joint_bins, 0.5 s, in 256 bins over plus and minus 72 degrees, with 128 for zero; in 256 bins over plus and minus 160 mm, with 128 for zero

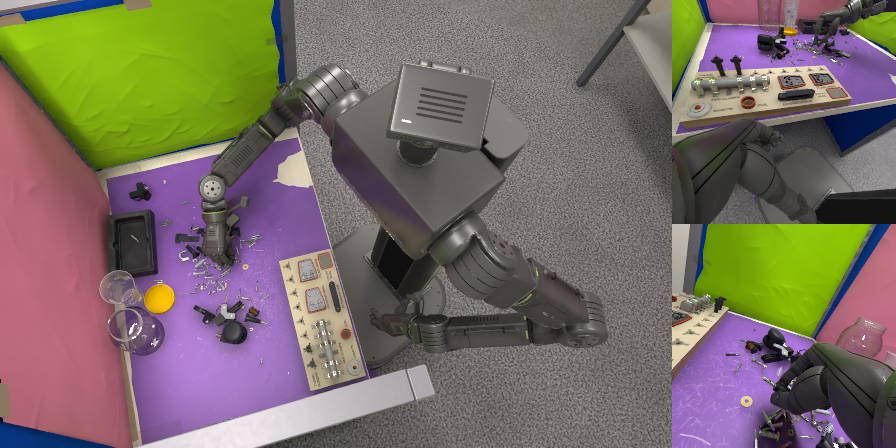R joints -13 35 -8 94 92 -48 -57, 378 -213 40, -1 45 -90, 75 60 29, 0, tips 13 31 105, 14 46 106, 5 37 58, -8 35 51, -18 34 46. L joints -48 41 -17 126 45 -42 19, 120 126 41, -48 -49 -73, -88 30 38, 81, tips 13 10 103, 18 -89 104, 3 -90 105, -11 -90 102, -24 -88 86. Torso joints 805. Base. Camera 457 249 1385, -25 -26 -93, -79 61 4

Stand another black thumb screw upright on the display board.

96 102 140 165 45 133 153 2 130 131 127 128 126 127 128 129 126 128 128 127 128 128 128 128 128 128 128 128 128 128 255 128 128 128 128 128 128 128 128 128 128 128 128 128 128 128 128 128 128 128
